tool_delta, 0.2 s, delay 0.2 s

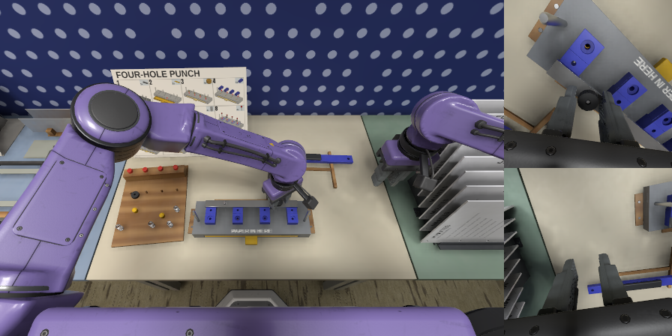R 323 501 290, 0 100 0, -100 0 0, 29. L 78 637 295, 0 100 0, -86 0 -52, 31. Base. Head 0 57. Camera 718, 0 84 54, 100 0 0

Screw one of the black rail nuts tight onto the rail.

R500500500500500500501 L500500500500500450469 B500500500
